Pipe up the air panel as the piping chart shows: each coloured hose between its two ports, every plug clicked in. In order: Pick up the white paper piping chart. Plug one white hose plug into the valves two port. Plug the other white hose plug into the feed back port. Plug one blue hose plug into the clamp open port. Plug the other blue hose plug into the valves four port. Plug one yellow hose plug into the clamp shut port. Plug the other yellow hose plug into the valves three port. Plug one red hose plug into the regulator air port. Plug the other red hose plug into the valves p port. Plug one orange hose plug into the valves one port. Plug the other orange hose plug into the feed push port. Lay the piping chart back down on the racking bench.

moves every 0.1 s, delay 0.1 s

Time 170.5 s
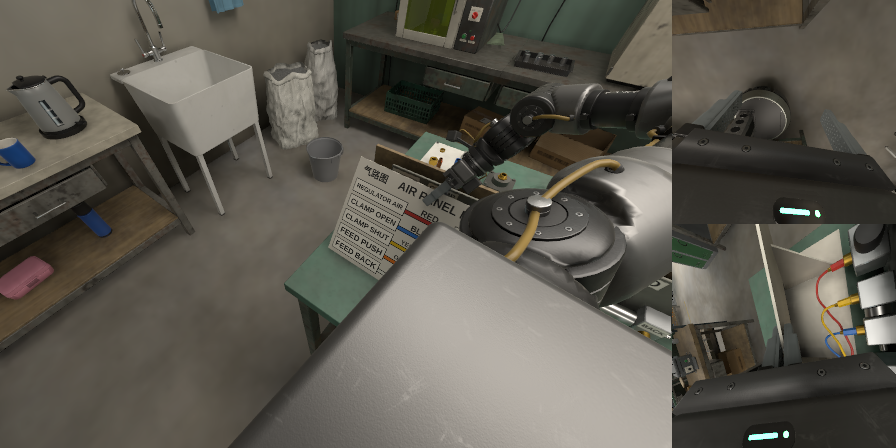C550 R555630379439578491554550568003e621544333 L388644167494600496441500581109e392544117 E452550

hold
hold
hold
hold
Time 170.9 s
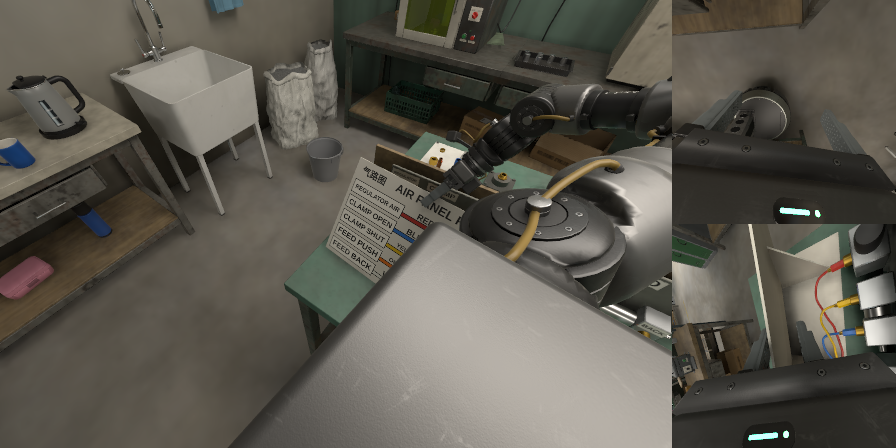C550 R555630379439578491553550568035e621544333 L388644167494600496441500581109e392544117 E452550

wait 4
R501501501
hold
hold
hold
R501501501500500500505
hold
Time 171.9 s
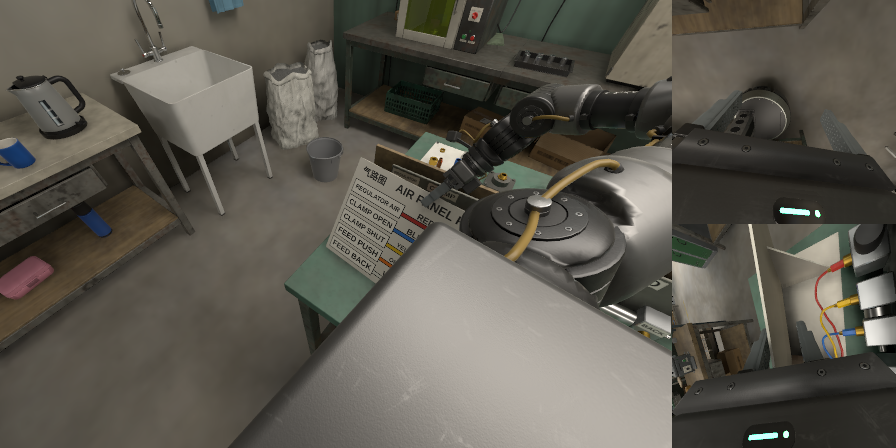C550 R556630379439578491553550568035e621544333 L388644167494600496441500581109e392544117 E452550

hold
R500500500
R500500500500500500504
hold
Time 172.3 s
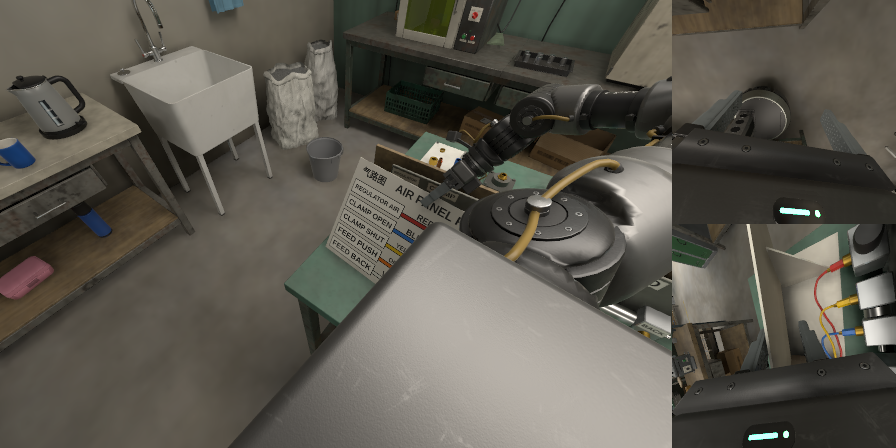C550 R556630379439578491553550568045e621544333 L388644167494600496441500581109e392544117 E452550

R500500500500500500505
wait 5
R500500500
R500500499
R499500499
